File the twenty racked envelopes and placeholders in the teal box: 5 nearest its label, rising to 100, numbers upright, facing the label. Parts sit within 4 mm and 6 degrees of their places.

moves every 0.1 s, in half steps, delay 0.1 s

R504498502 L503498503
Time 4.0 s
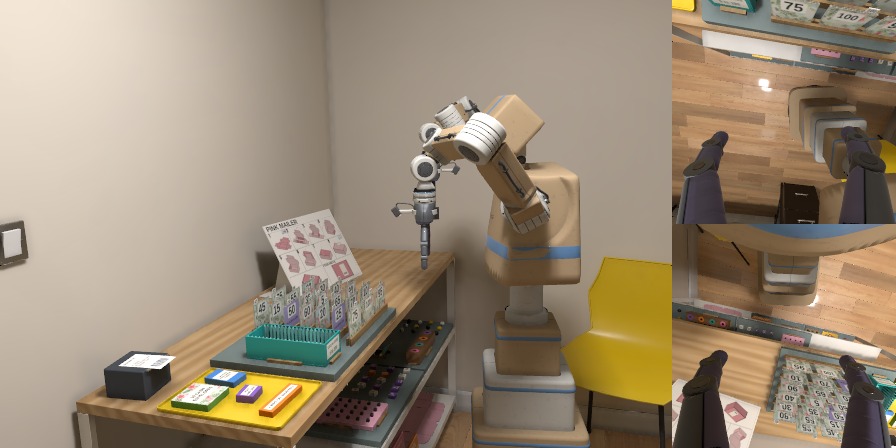C510 R573577732500600500479500402126t500426646i500574647e608505777 L555595654500600500521500598126t500575646i500426647e580516606

R504492502e486504499 L504492502e480514496
R504478502e467506500 L503478500e459526491
R501466501e463496498 L503464500e464508492
R501466501e478482496 L501464501e483482499
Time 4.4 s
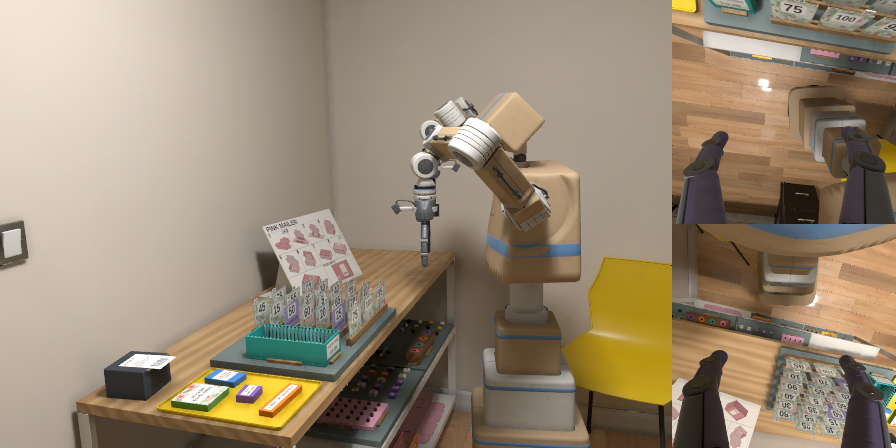C510 R573574731500600500479500402126t500426646i500574647e605505778 L555592654500600500521500598126t500575646i500426647e577519605

R504474502e493480495 L503472503e494476503
hold
hold
hold
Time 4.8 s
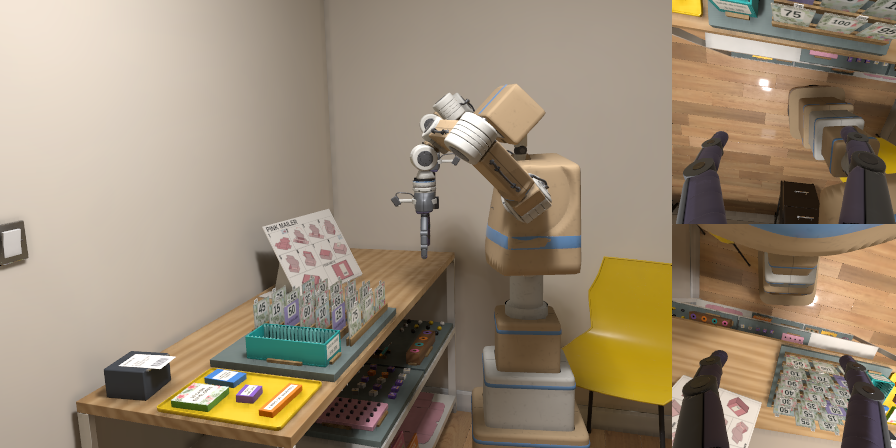C510 R573570732500600500479500402126t500426646i500574647e603502777 L555588654500600500521500598126t500575646i500426647e575516605

hold
hold
R503502503t500509500i500491500
R503508503t500512500i500488500
Rt500511500i500489500
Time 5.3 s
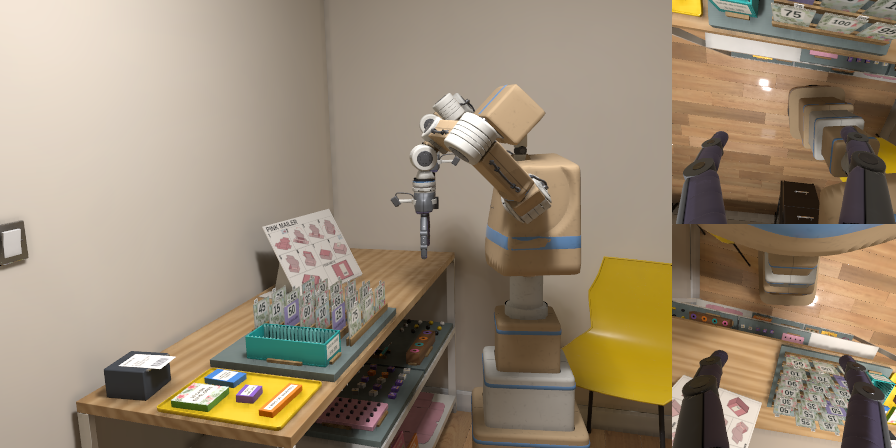C510 R573570732500600500479500402126t500428646i500572647e603502777 L555588654500600500521500598126t500575646i500426647e575516605

R504502502t500508499i500490499
Rt500506500i500489500
Rt500505500i500489500
Rt500506500i500488500
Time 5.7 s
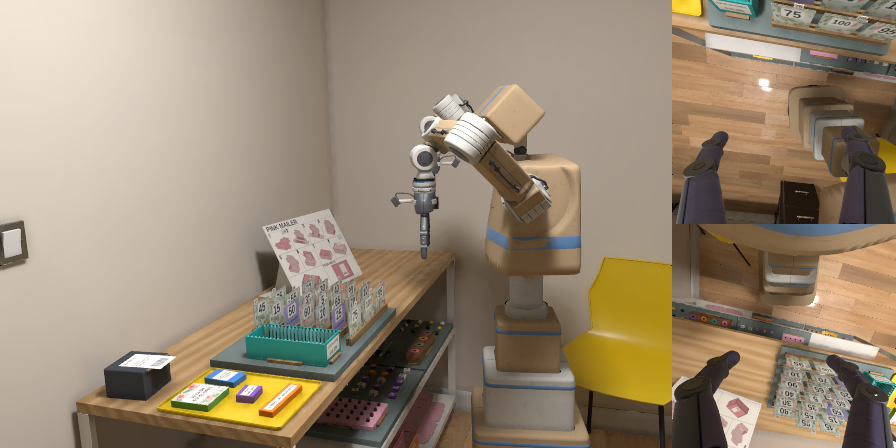C510 R573571732500600500479500402098t500441646i500556647e602503778 L555588654500600500521500598126t500575646i500426647e575516605

Rt500507500i500489500
Rt500508500i500489500
R506496503t500508500i500488500
Rt500508500i500488500
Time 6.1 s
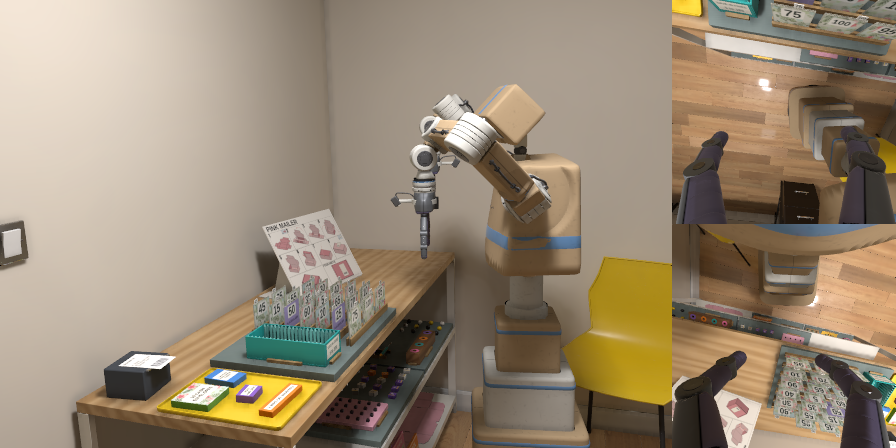C510 R573571732500600500479500402077t500449646i500543647e602503778 L555588654500600500521500598126t500575646i500426647e575516605

Rt500508500i500488500
R503498503t500508500i500488500
Rt500511500i500487500
Rt500512500i500487500 B500501501
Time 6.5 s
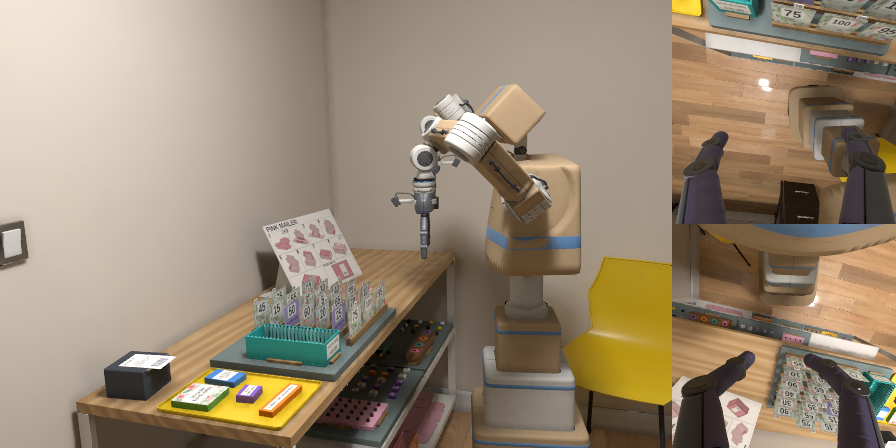C510 R573571732500600500479500402053t500459646i500529647e602502778 L555588654500600500521500598126t500575646i500426647e575516605

Rt500512500i500494500 B502505503
Rt500512500i500494500 B506511508
Rt500513500 B509517513
Rt500502499i500495498 B512524518
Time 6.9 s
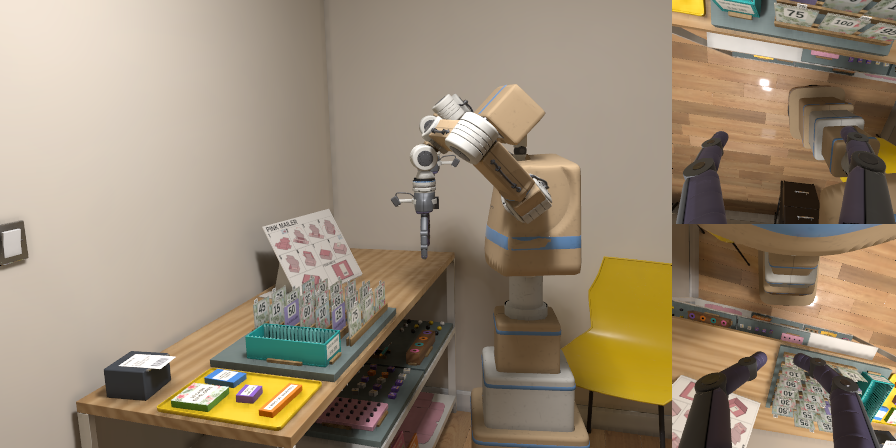C510 R572571730500600500480500402028t500474646i500518647e600502776 L555588652500600500520500598126t500575646i500426647e574516602

Rt500509497i500484494 B515531522
Rt500502499i500498499 B518537526
Rt500509498i500491497 B521543530
Rt500513496i500486494 B523548535
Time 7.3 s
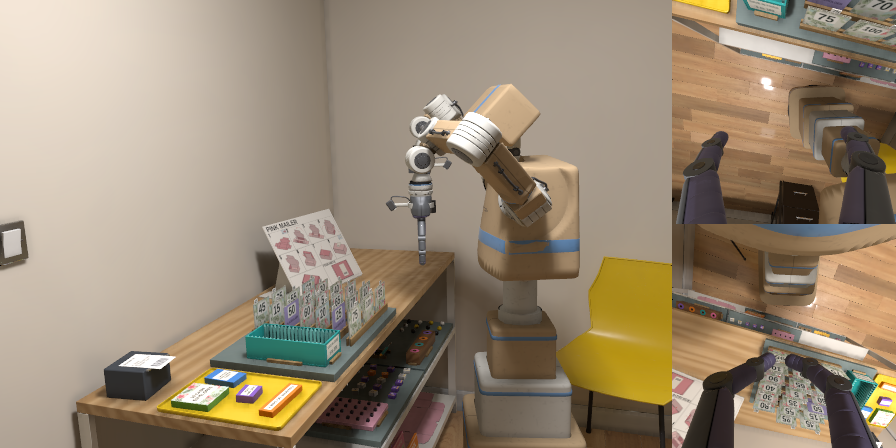C510 R562571715500600500486500401008t500483644i500508644e588503763 L550588636500600500514500599126t500575646i500426647e573516588

Rt500499501i500506502 B525552538
Rt500496503i500511504 B527558542
B528560543
B530564545
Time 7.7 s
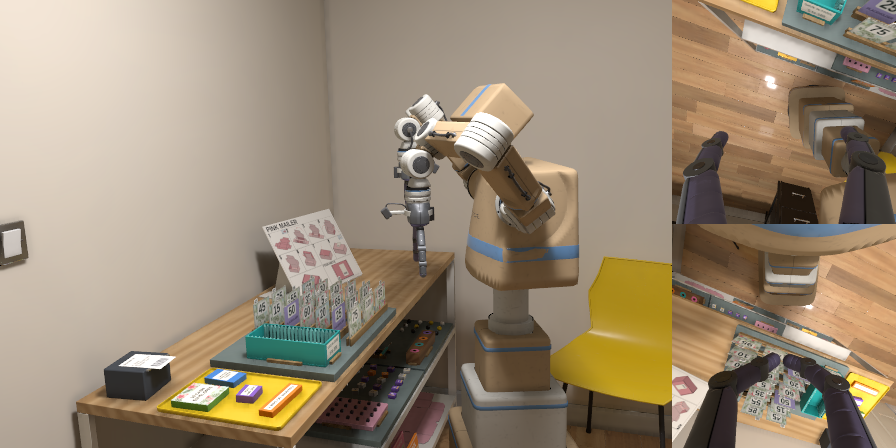C510 R548571687500600500496500400007t500486645i500509645e568502738 L544588608500600500503500600126t500575646i500426647e572516562

B531567547
B531569549
B532570550
B532570550
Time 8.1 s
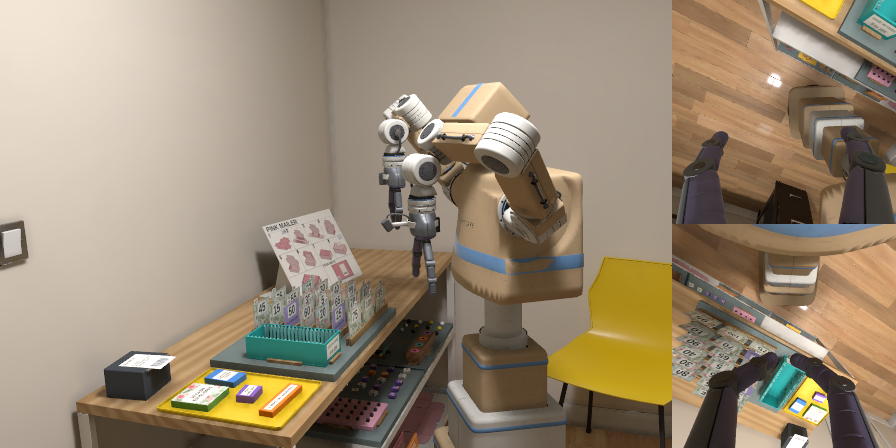C510 R535571651500600500510500400013t500485646i500515646e548502703 L541588571500600500490500600126t500575646i500426647e576516530

B532569550
B532568549
B531566547
B529563545
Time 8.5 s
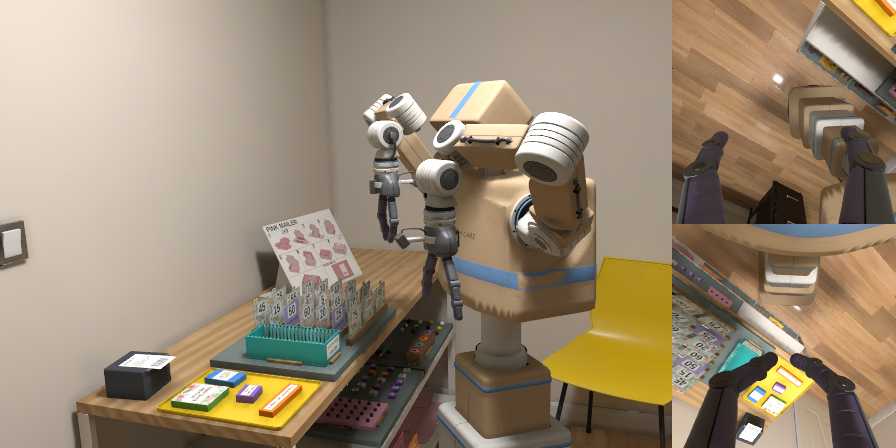C510 R526571610500600501524501403014t500485646i500515646e532502665 L544588533500600500476500597126t500575646i500426647e584516497

B527559542
B526557540
B525552537
B523547534
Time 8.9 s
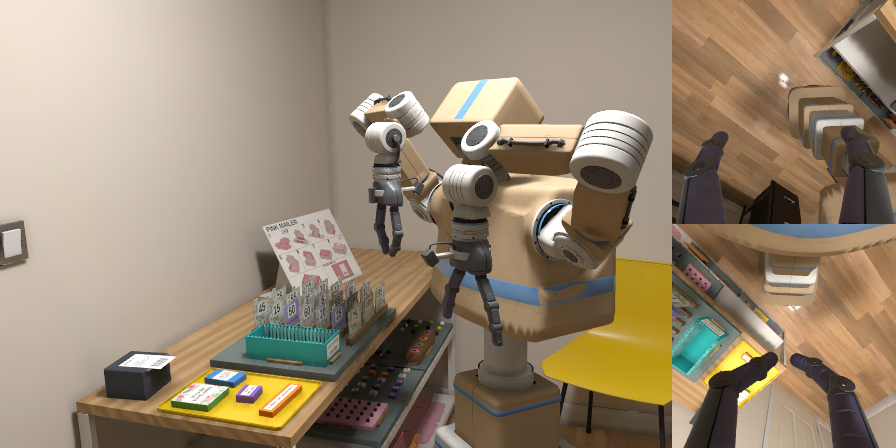C510 R524571575500600500536500407014t500485646i500515646e522502630 L551588500500600500464500593126t500575646i500426647e595516469

B519540529
B517535525
B514529521
B511522516
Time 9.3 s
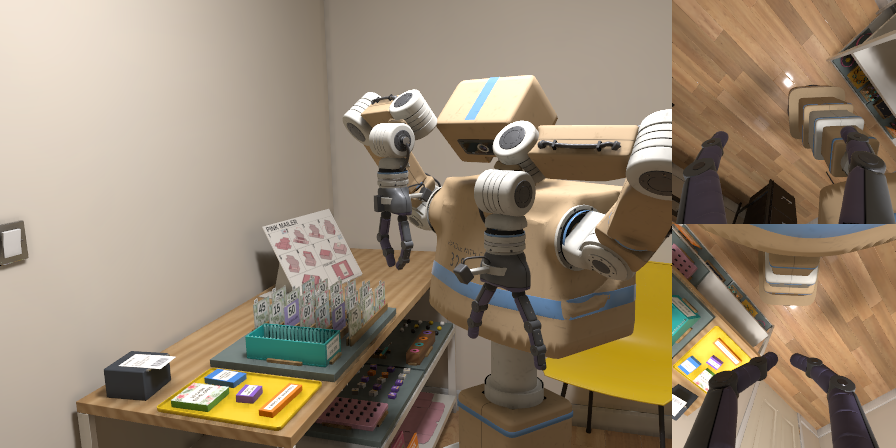C510 R524571549500600500544501410014t500485646i500515646e518502604 L558588477500600500456500590126t500575646i500426647e604515451

B508515511
B504509506
hold
hold
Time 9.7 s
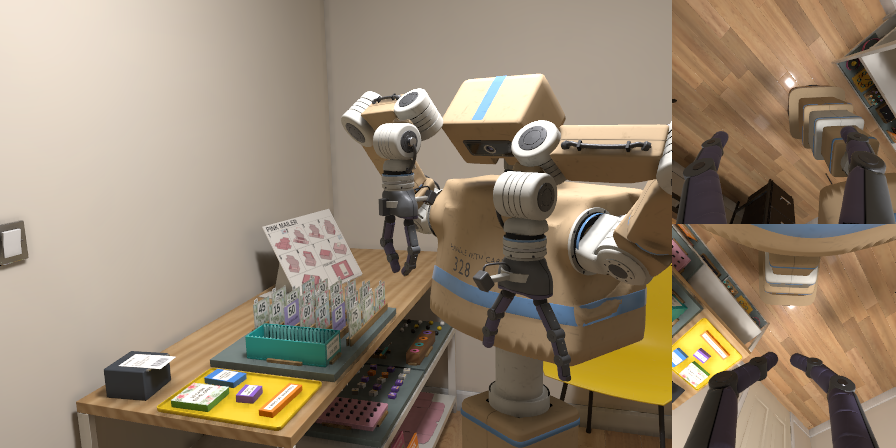C510 R525571539500600500547501412014t500485646i500515646e517502594 L561588468500600500453500588126t500575646i500426647e608515444

hold
hold
hold
hold
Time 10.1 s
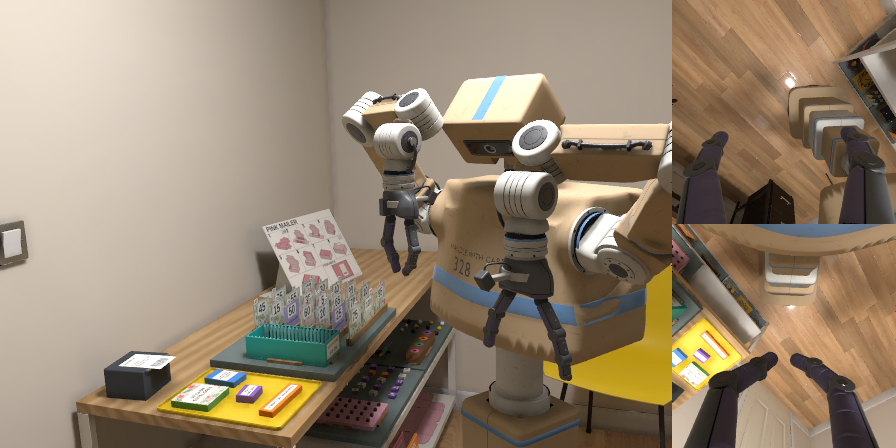C510 R525571539500600500547500412014t500485646i500515646e517502593 L562588468500600500453500588126t500575646i500426647e609516443

R501498504499498499500
R498496507497496494500
R495496507495492488500
R494496508491488484500
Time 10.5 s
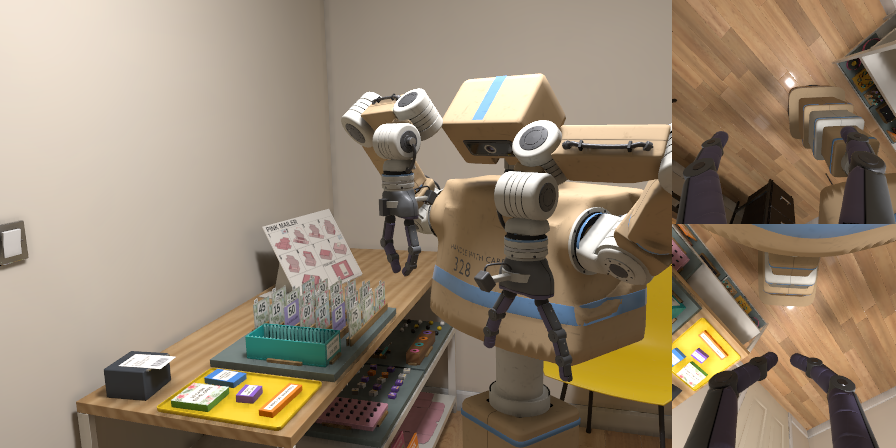C510 R525571539501600500548499412014t500485646i500515646e516503594 L562588468500600500453500588126t500575646i500426647e609516443

R490498509490484480500e446526524
R485498513486482475500e436536531
R479498516482480474500e431544540
R474498518477480472500e428552552
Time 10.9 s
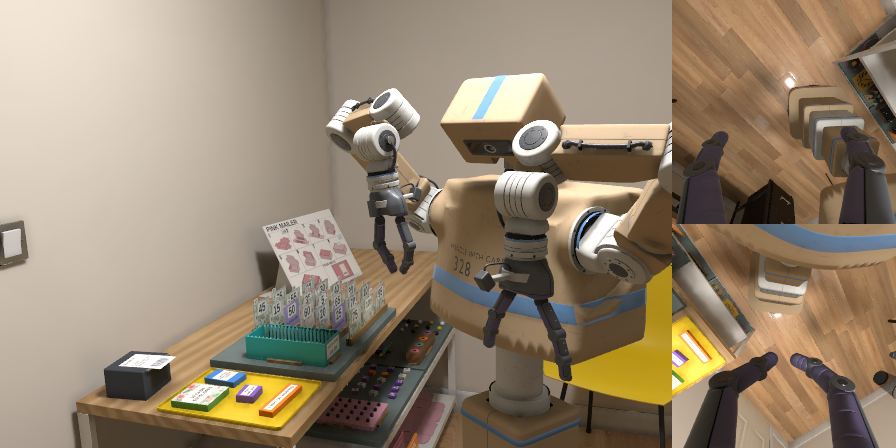C510 R523571541516599493556486418014t500485646i500515646e506507600 L562588468500600500453500588126t500575646i500426647e609516443

R466500522473480470500e426560559
R458504528469480472500e427572568
R450510534465482473500e431584581
R443518544460486474500e440594592
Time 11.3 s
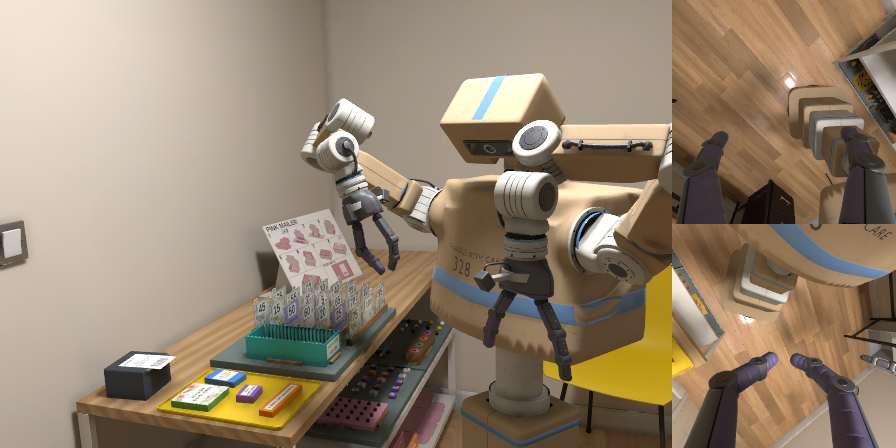C510 R517571544537591479561459432014t500485646i500515646e491519613 L562588468500600500453500588126t500575646i500426647e609516443

R435526553459492478500e453600607
R429534564458496484500e470602613
R430542574459500491500e488602616
R430552587460506498500e513594625
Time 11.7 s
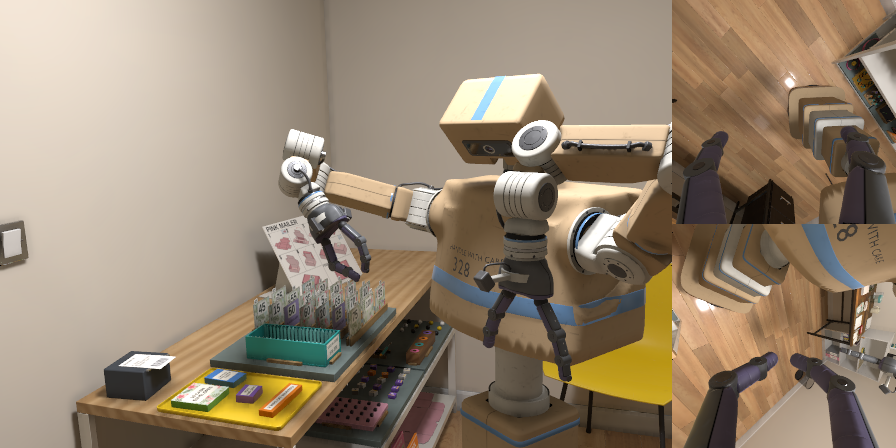C510 R504576554551575458558433453014t500485646i500515646e482540634 L561588469500600500453500588126t500575646i500426647e609516443

R434560600467510505500e530582626
R437566616471514513500e553570630
R447568626479514519500e567548622
R458566638489516526500e583526619
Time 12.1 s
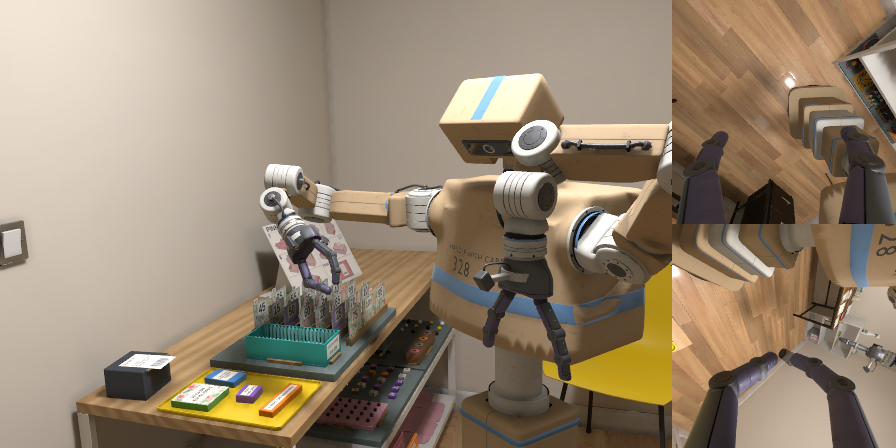C510 R490588573547562437557425467014t500485646i500515646e488557661 L561588469500600500453500588126t500575646i500426647e609516443

R473562646500514530500
R487556652510510534500
R501548653520506534500
R513540655528502531500e598442557
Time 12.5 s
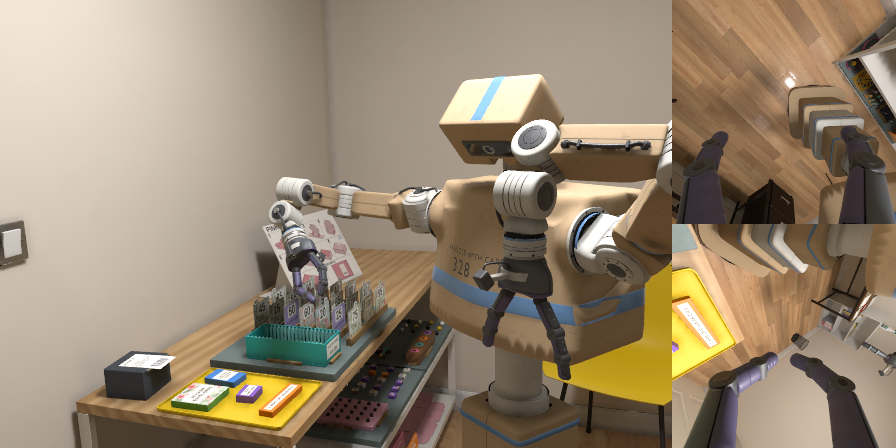C510 R483601603527568432568436464014t500485646i500515646e508558684 L561588469500600500453500588126t500575646i500426647e609516443

R523528651534498526500e590422537
R534516645541494522500e580414520
R542506642546492518500e575410505
R547494630548490511500e560412492
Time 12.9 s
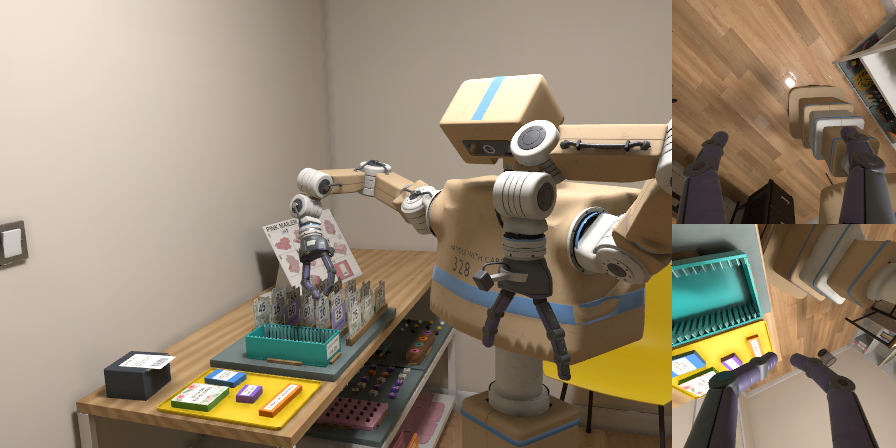C510 R486609635512585449579460453014t500485646i500515646e528543693 L561588469501600500453500588126t500575646i500426647e609516443

R548484619546488507500e551410479
R546474604544486504500e540414469
R542468591541484501500e532420463
R540464577538484498500e523428460
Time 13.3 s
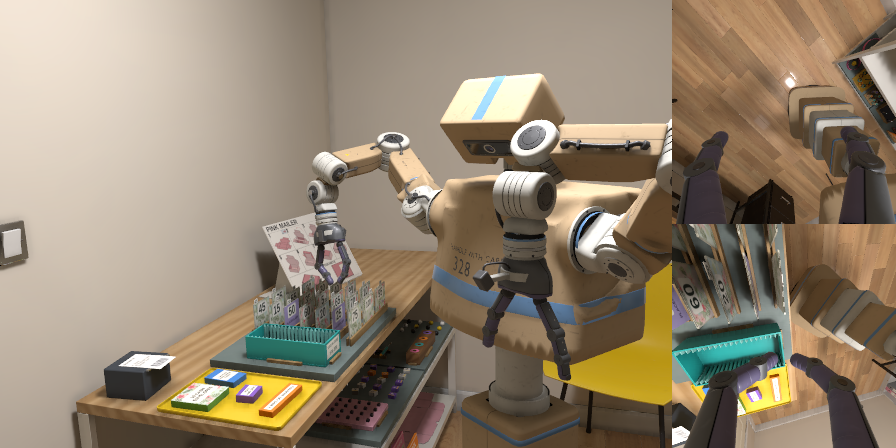C510 R496607661509597479584481450014t500485646i500515646e541525690 L561588469501600500453500588126t500575646i500426647e608516443

R536462564533484497500e518438460
R530464551527486497500e512448462
R522470539521490497500e506460468
R517476528517492495500e501470472
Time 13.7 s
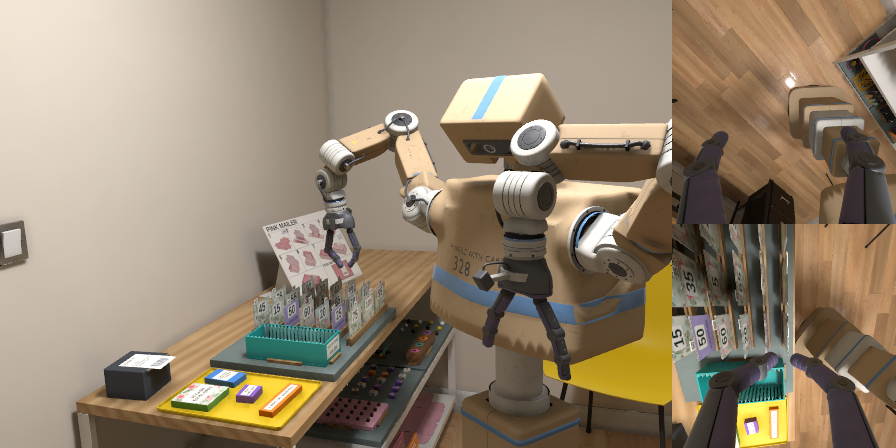C510 R503600675512599503589491456014t500485646i500515646e545512682 L561588469500600500453500588126t500575646i500426647e608516443

R512482519511494498500e501480480
R508490509507496499500
hold
hold
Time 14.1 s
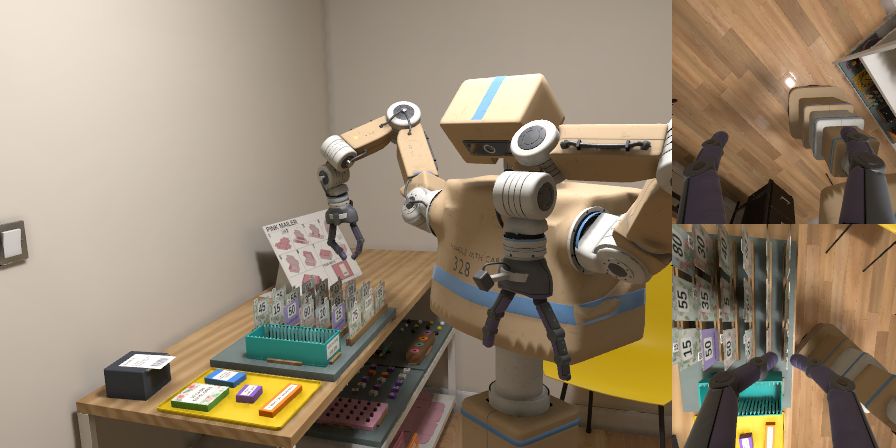C510 R505597680514598513591493460014t500485646i500515646e546507678 L561588469500600500453500588126t500575646i500426647e609516443

hold
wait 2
R503496497
R504496496
R504496496
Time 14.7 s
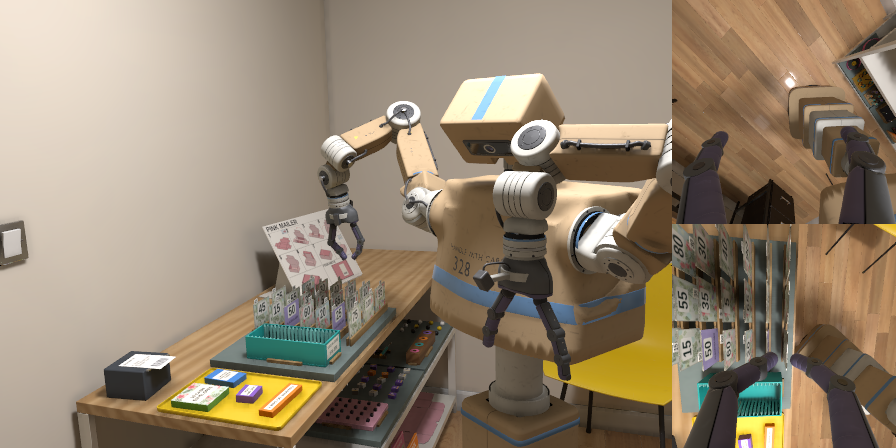C510 R505597680514598513591493460014t500485646i500515646e546507678 L561588469500600500453500588126t500575646i500426647e609516443

hold
hold
hold
R503506497
R503518494
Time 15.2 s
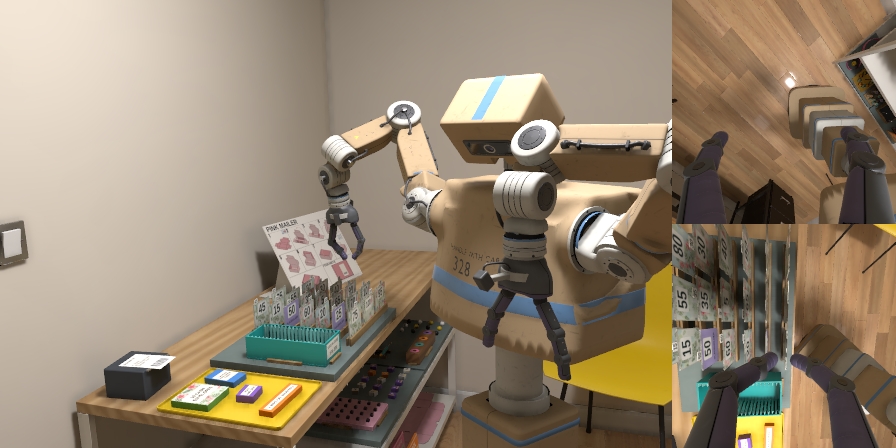C510 R505597679514598513591493460014t500485646i500515646e546507678 L561588469500600500453500588126t500575646i500426647e609516443

R505538490
R508554488
R509570483
R511578479
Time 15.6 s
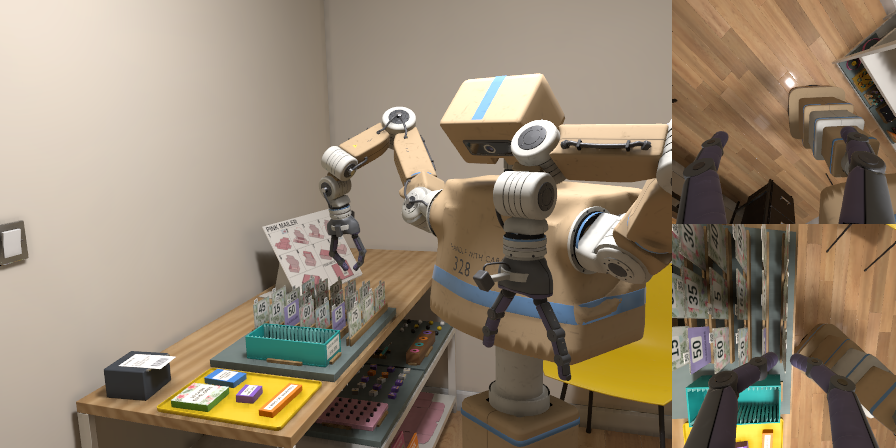C510 R506606677514598513591493460014t500485646i500515646e543511681 L561588469500600500453500588126t500575646i500426647e609516443

R509582481
R506580486
R505568493
R503546497
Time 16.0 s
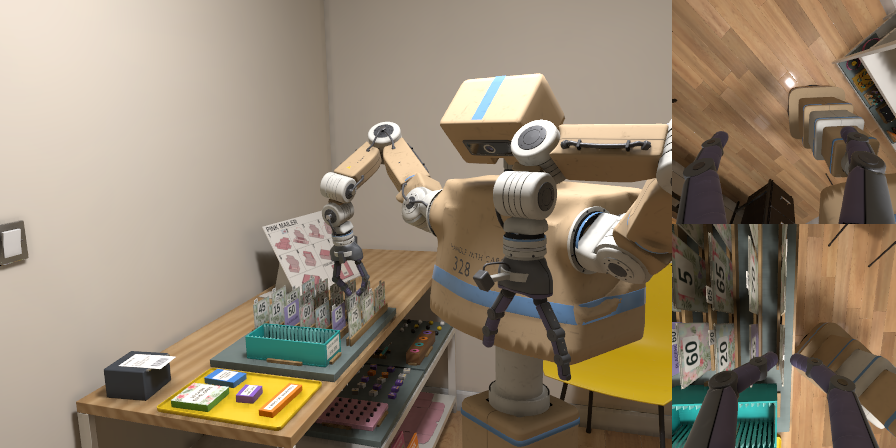C510 R507623674514598513591492460014t500485646i500515646e535520686 L561588469500600500453500588126t500575646i500426647e609516443

R504528499
R504512499
R503504500
hold
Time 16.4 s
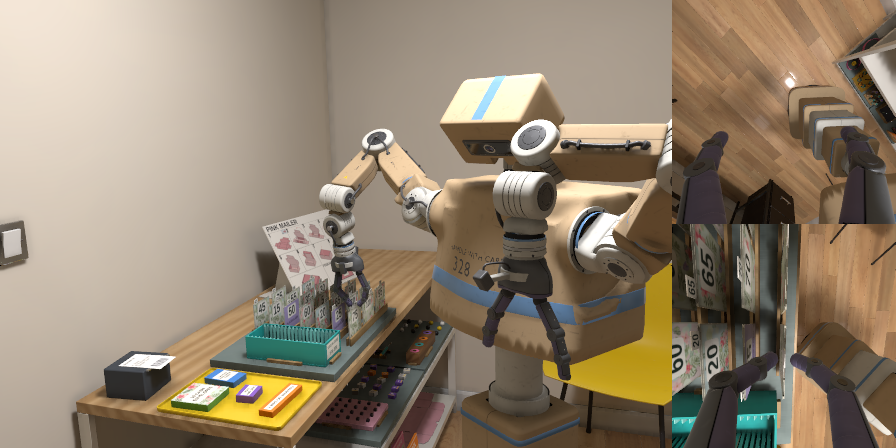C510 R507629674514598513591492460014t500485646i500515646e531525688 L561588469500600500453500588126t500575646i500426647e609516443

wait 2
Rt500506500i500496500
hold
Rt500506500i500495500
Rt500506500i500495500
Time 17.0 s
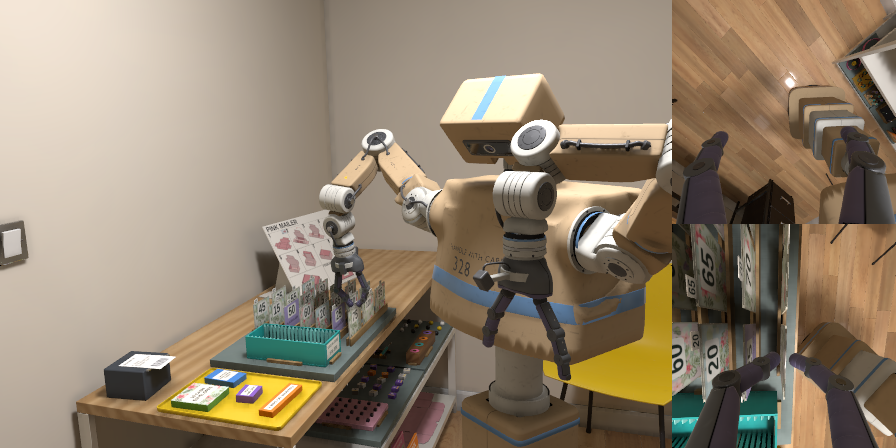C510 R507629674514598513591493460007t500489646i500513646e531525688 L561588469500600500453500588126t500575646i500426647e609516443

Rt500505500i500495500
Ri500495500
Rt500505497i500493497
R503494500t500514492i500479489
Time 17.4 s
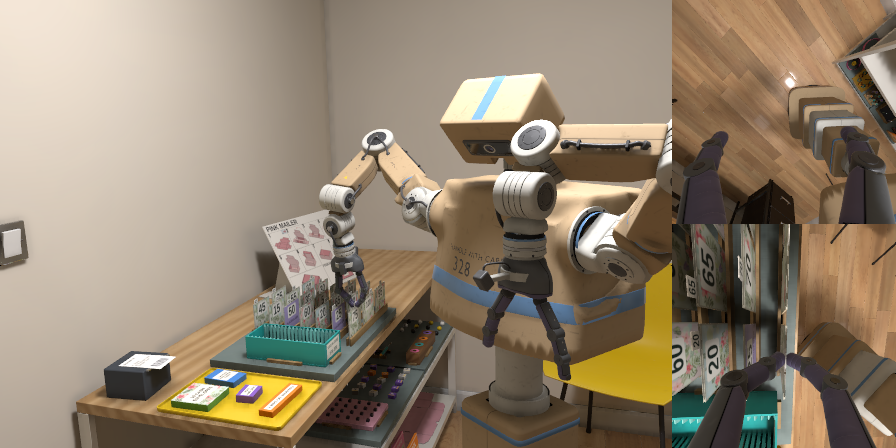C510 R507629674514598513591493460000t500494647i500509647e531525688 L561588469500600500453500588126t500575646i500426647e609516443

R503488500t500523486i500468479
R501476499t500525484i500465475
R501454499t500524485i500465476
R504430499
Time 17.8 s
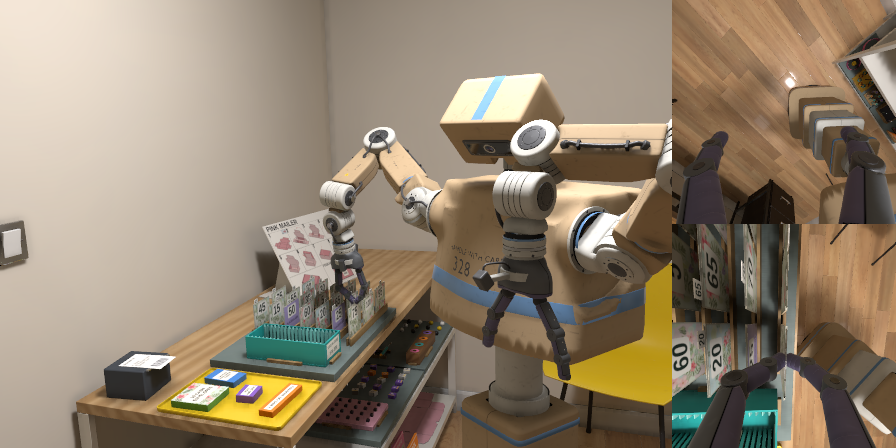C510 R507626674514598513591493460000t500496645i500507646e532524687 L561588469500600500453500588126t500575646i500426647e609516443

R500412500497500500500
R496404501494500500500
R480404502494500500500
R458414498494500503500
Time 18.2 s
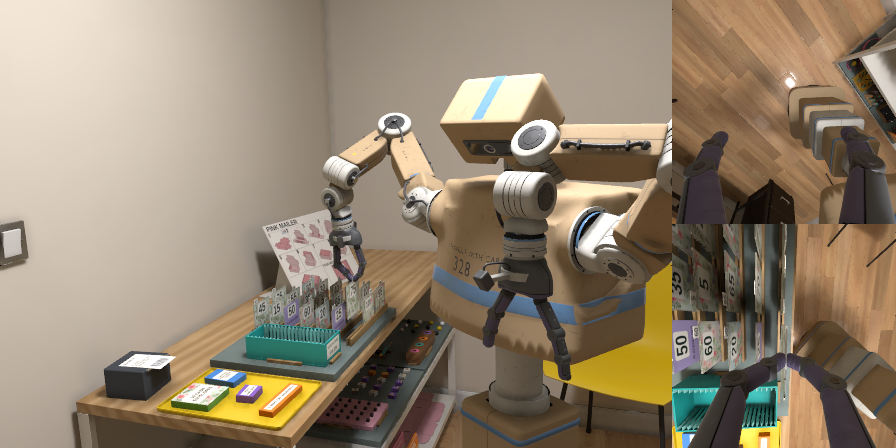C510 R506608674513598511591493460000t500496645i500507646e541515683 L561588469500600500453500588126t500575646i500426647e609516443

R435440497494500503500
R415466496494500503500
R404486495493500501500
R401496495494500503500
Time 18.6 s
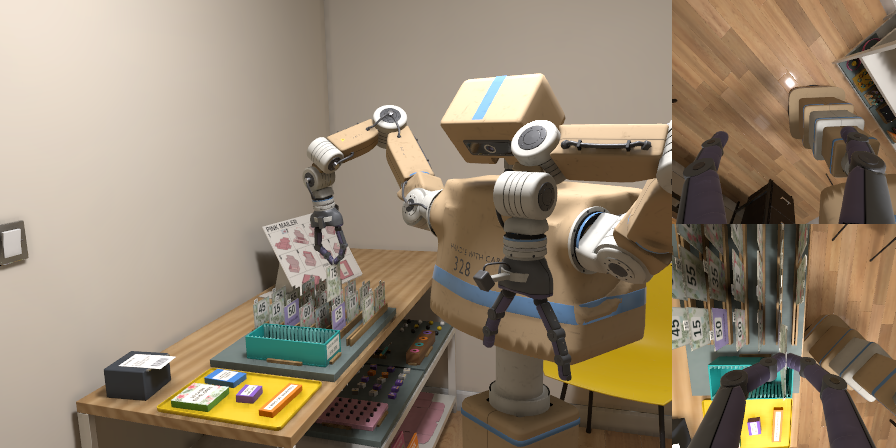C510 R491598673512599508591492460000t500496645i500507646e536510678 L561588469500600500453500588126t500575646i500426647e608516443

R401498495496500504500
R401498495496500504500
R411500494
R428500495
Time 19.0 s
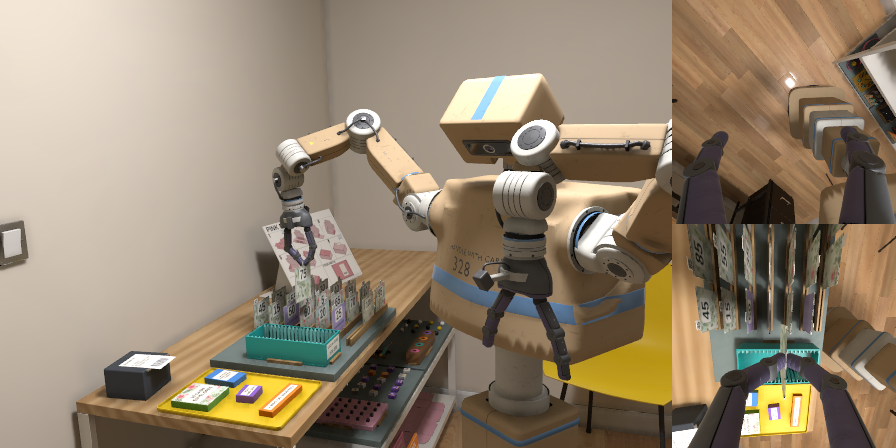C510 R471598672511599503591491461000t500496645i500507646e519511671 L561588469500600500453500588126t500575646i500426647e609516443

R451498496500500503500
R469496498
R484496501
R494496500
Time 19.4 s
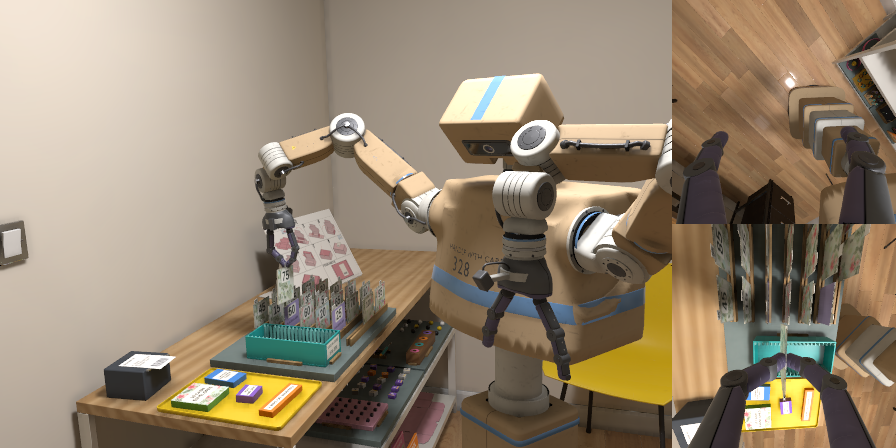C510 R461598672511599503591491460000t500496645i500507646e509513664 L561588469500600500453500588126t500575646i500426647e609516443

hold
hold
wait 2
R495504483494500503500
R488514463488500505500
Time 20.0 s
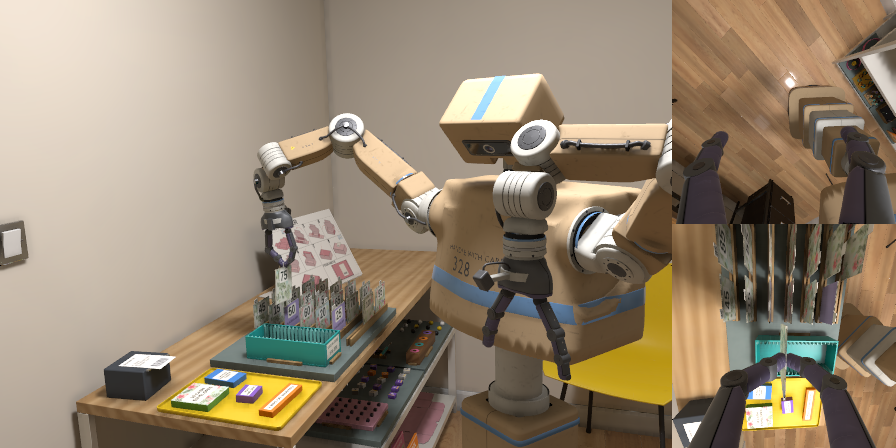C510 R460598672510599503592492461000t500496645i500507646e508513663 L561588469500600500453500588126t500575646i500426647e609516443

R483532451488500505500
R483546451493500504500
R486554461
R493554474
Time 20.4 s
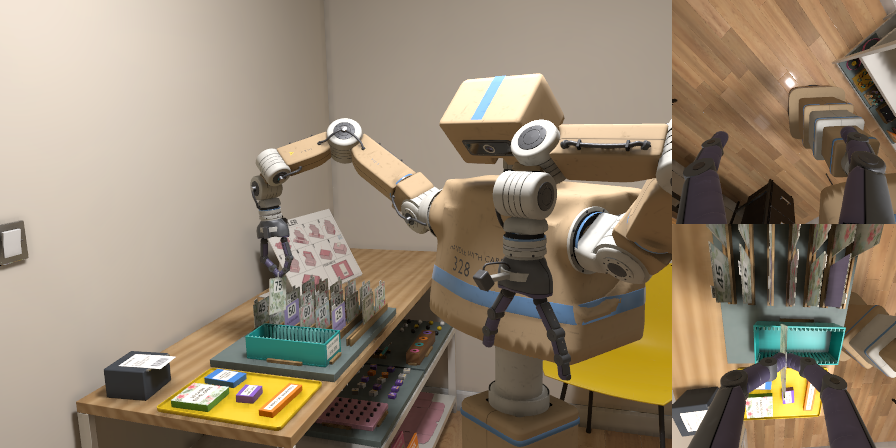C510 R456604663507600497592492461000t500496645i500507646e506517665 L561588469500600500453500588126t500575646i500426647e609516443

R501540489499500501500
R503526497
R504514502503500500500
R503508500507500499500
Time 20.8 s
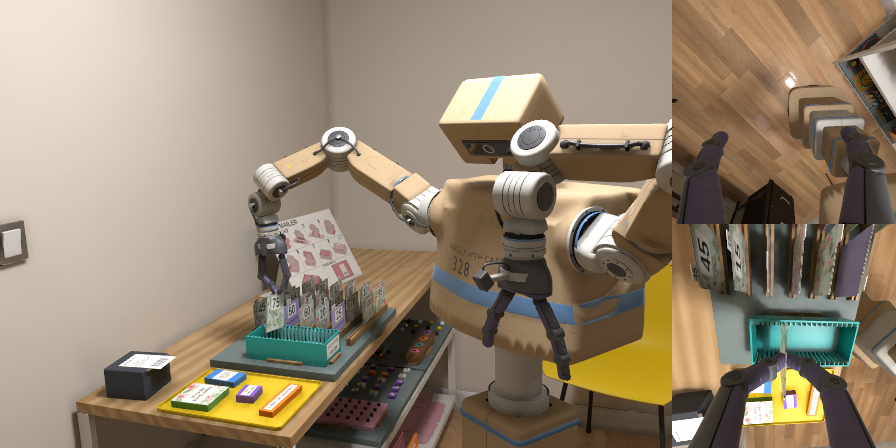C510 R455614660507600496592492461000t500496645i500507646e503522666 L561588469500600500453500588126t500575646i500426647e609516443

R499506490514500495500
R497510481520500493500
R494520478519500491500
R494530478516500494500
